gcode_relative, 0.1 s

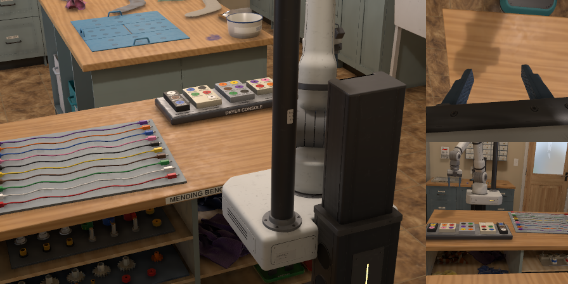R 413 -216 233, -9 -2 -100, -17 99 -1, 70. Base. Camera -1238 728 937, 85 -30 -44, -35 -94 -2

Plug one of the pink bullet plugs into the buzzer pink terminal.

G91 G1 X9.3 Y24.0 Z-4.9 A-0.3 B1.4 C3.4 S29.7
